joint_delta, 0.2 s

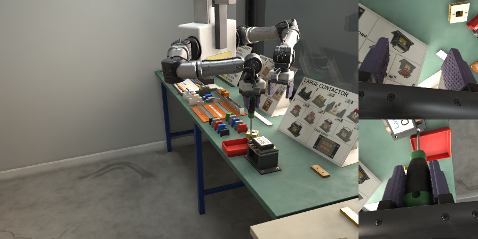R joints 89 49 -85 90 89 -95 -108, 574 -304 263, 0 0 -100, -51 -86 0, 31. L joints 102 -3 -107 65 109 -77 -18, 573 -106 259, 1 -6 -100, -99 -13 0, 75. Torso joints 394. Base. Camera 1372 -1295 763, -73 55 -40, 63 78 -7

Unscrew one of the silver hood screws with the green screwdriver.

R501498500497500500799469 L500500500499501499499500 B500500500
